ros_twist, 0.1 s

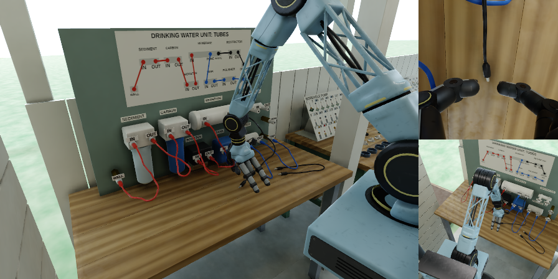R 623 -65 62, -1 -16 -99, -99 11 -1, 26, tips 0 -26 158, 30 125 156, 0 24 160, -30 125 157. Base. Camera 8 627 636, 71 -58 -39, -64 -76 -3

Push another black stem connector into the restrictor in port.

twist: {linear: {x: -0.001, y: -0.007, z: -0.030}, angular: {x: 0.00, y: 0.00, z: 0.14}}
gripper: {position: 0.026}
thumb: {thumb_x: 0.000, thumb_y: 0.000, thumb_z: 0.000}
index: {index_x: 0.000, index_y: 0.000, index_z: 0.000}
middle: {middle_x: 0.000, middle_y: 0.000, middle_z: 0.000}
ring: {ring_x: 0.000, ring_y: 0.000, ring_z: 0.000}
cmd_vel: {linear: {x: 0.000, y: 0.000}, angular: {z: 0.00}}
